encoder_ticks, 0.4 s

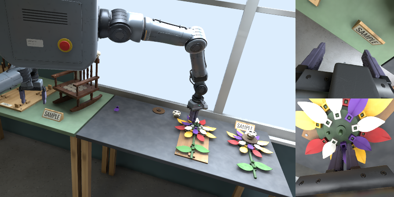R joints 29 89 -87 68 -34 18 60, 186 -740 64, 0 0 -100, -32 95 0, 13. L joints -25 16 -24 132 14 -103 15, 250 170 123, 0 0 -100, 0 -100 0, 94. Torso joints 509. Base. Camera -874 -181 739, 87 -21 -45, -17 -98 13
2378,3063,1057,2822,1661,2250,2727,13,1769,2229,1771,3548,2208,872,2218,94,509,0,0,2048

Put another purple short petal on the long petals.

2373,3051,1055,2808,1669,2251,2730,8,1769,2229,1771,3548,2208,872,2218,94,509,0,0,2048
